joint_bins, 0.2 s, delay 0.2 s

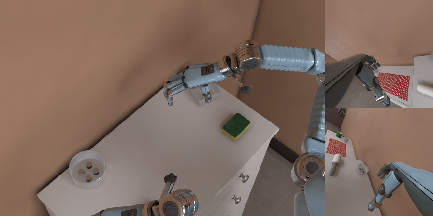R joints 84 133 -63 114 114 -56 6, 395 -440 310, 0 0 -100, 100 1 0, 100, tips 16 29 128, 25 145 127, 6 145 127, -11 146 122, -27 149 107. L joints 104 38 -50 81 57 -97 58, 620 -4 348, 0 0 -100, -100 0 0, 108, tips 16 -23 126, 25 -155 127, 6 -155 127, -11 -156 122, -28 -156 103. Torso joints 425. Camera 526 441 1526, -3 -57 -82, -100 3 2

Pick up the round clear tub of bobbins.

121 113 125 127 115 145 136 163 128 129 128 128 123 128 128 123 128 128 123 128 128 122 129 128 128 128 128 128 128 128 255 128 128 128 128 128 128 128 128 128 128 128 128 128 128 128 128
